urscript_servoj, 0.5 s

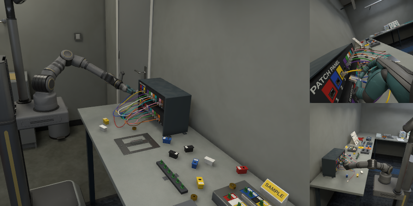R joints 127 -62 117 98 141 -29 10, 607 -114 176, 85 -35 -39, -38 -92 -1, 3, tips 15 28 90, 17 47 92, 5 38 52. Torso joints 587. Base. Camera -10 -1533 706, 44 82 -36, 89 -46 5
servoj([2.2109, -1.0784, 2.0392, 1.7172, 2.4555, -0.5105, 0.1716])
rq_move(247)
set_thumb([0.015, 0.028, 0.090])
set_index([0.017, 0.047, 0.092])
set_middle([0.005, 0.038, 0.052])
set_torso([0.587])
set_base([0.000, 0.000, 0.0000])

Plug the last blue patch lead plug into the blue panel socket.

servoj([2.3246, -1.0902, 2.1047, 1.5617, 2.4700, -0.5643, 0.0977])
rq_move(255)
set_thumb([0.016, 0.035, 0.087])
set_index([0.017, 0.039, 0.087])
set_base([0.000, 0.000, 0.0001])
